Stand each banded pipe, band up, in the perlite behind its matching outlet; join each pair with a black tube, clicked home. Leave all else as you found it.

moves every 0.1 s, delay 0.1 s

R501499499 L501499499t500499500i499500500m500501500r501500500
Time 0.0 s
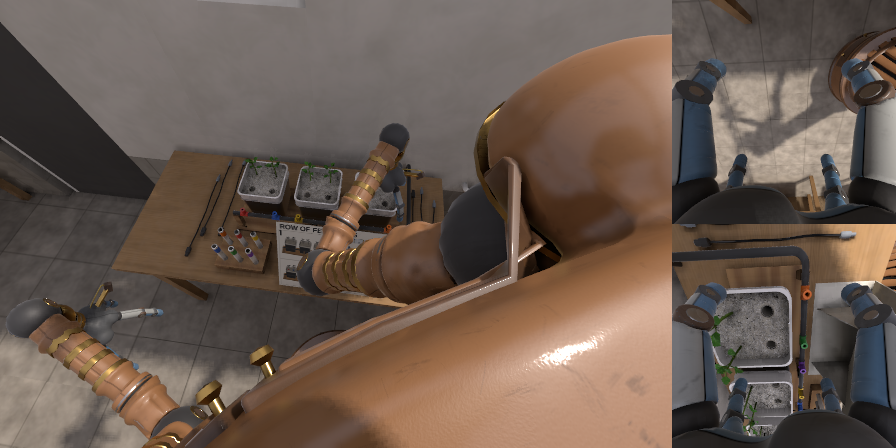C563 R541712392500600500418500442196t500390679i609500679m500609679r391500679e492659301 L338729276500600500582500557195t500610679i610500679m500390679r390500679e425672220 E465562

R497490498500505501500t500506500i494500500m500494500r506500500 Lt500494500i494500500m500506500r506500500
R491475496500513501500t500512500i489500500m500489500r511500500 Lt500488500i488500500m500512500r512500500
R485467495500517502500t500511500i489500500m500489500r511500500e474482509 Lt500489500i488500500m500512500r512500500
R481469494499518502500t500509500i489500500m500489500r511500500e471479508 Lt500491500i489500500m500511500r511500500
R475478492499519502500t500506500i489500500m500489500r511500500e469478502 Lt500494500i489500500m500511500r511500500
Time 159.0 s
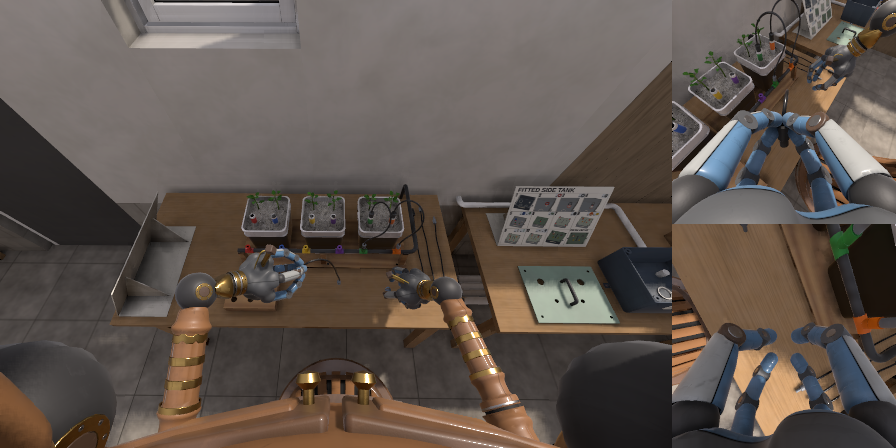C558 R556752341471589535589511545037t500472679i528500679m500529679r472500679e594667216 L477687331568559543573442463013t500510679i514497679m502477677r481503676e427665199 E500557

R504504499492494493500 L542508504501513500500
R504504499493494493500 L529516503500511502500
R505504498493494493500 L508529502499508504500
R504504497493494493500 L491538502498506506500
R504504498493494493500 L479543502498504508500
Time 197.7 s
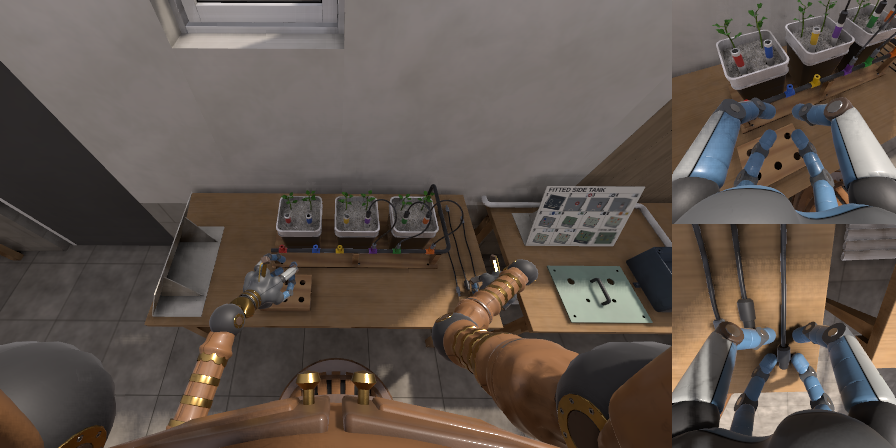C558 R649778340501600504568502427041t500470679i530500679m500530679r470500678e570669281 L459718345535557574581441507041t500530679i530500679m500469679r470500679e420660191 E500557

Ri495500500 Lt500499500i499500500m500502500r502500500
Rt500505500i494500500m500496501r504500501 Lt500496498i494500497m500507497r507500497
Rt500505500i494500500m500501501r499500501 Lt500501501i501500501m500499501r498500501
Rt500505500i494500499 Lr498500501
Rt500505500i494500500r498500500 Li503500502
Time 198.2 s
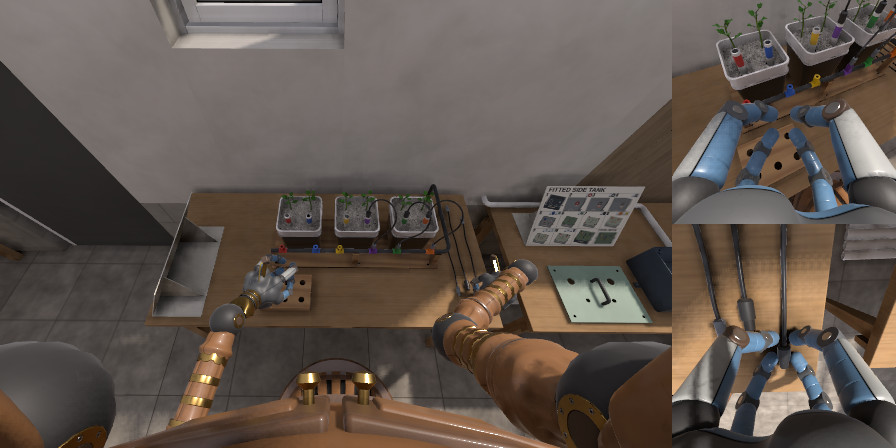C558 R649778340501600504568502427030t500477679i523500679m500527679r474500679e570669281 L459718345535557574581441507033t500527678i526500677m500475678r475500678e420660191 E500557

Rt500505500i495500500m500501500
Rt500505500i495500500
Rt500505500i494500500
Rt500505500i494500500
Rt500506499i493499499
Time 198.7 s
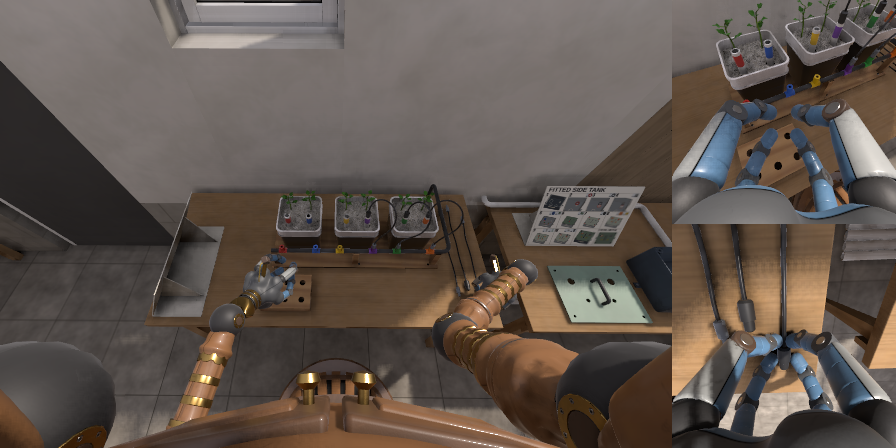C558 R649778340501600504568502427024t500484679i516501680m500528679r472501678e570669281 L459718344535557574581441507036t500528679i528500679m500473679r472500679e420660190 E500557

Rt500506499i498499499
Rt500507499
Rt500503498i495498497m500498499r502500499
Rt500506496i488497495m500492497r507500497
Rt500510494i483496492m500487495r513500495
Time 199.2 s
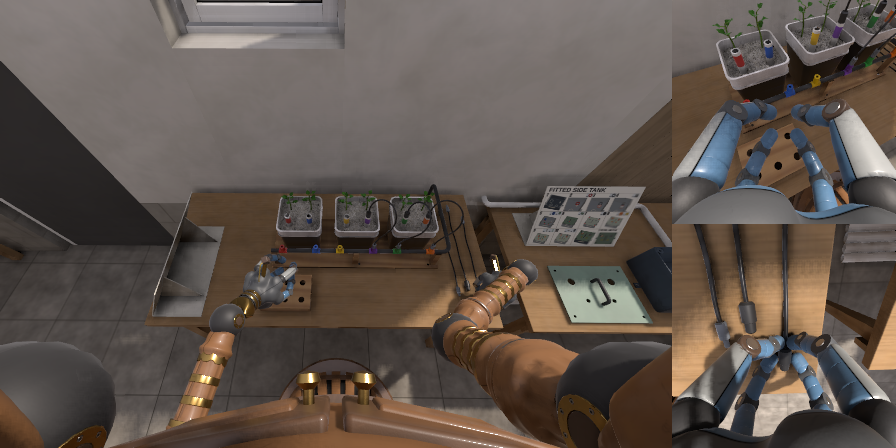C558 R649778341501600505568503427021t500488680i515503680m500528678r473500678e570669280 L459718344535557574581441507036t500528679i528500679m500473679r472500679e420660190 E500557

Rt500511494i482497491m500486494r513500495
R499500497 L500500499
R499489496500500501500 L501503499499502502500
R500475496502500501500 L503506499498504504500
R500463493506500500500 L504507498497506505500
